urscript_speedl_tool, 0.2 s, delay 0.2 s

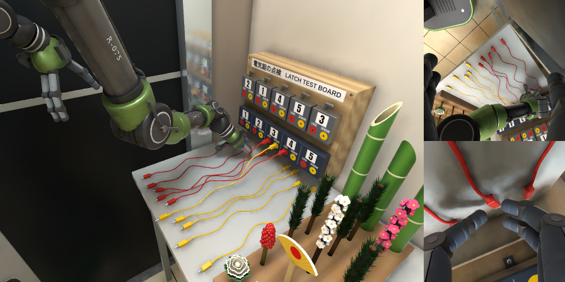R 142 560 797, 52 67 52, -44 -32 84, 17, tips 0 -18 145, 12 17 146, -12 17 146. L -344 256 572, 21 97 9, 21 -14 97, 126, tips 0 75 145, 12 -74 147, -12 -74 147. Base. Camera 1370, 0 56 83, 100 0 0

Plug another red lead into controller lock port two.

speedl(in_tool([0.006, -0.001, 0.007, 0.00, 0.00, 0.00]), a=5) # right
rq_move(241) # right
set_thumb([0.000, -0.018, 0.014]) # right
set_index([0.000, 0.021, 0.014]) # right
set_middle([0.000, 0.005, 0.013]) # right
speedl(in_tool([0.001, 0.001, 0.000, 0.00, 0.00, 0.00]), a=5) # left
rq_move(0) # left
set_thumb([0.000, 0.000, 0.000]) # left
set_index([0.000, 0.000, 0.000]) # left
set_middle([0.000, 0.000, 0.000]) # left
set_base([0.000, 0.000, 0.00])
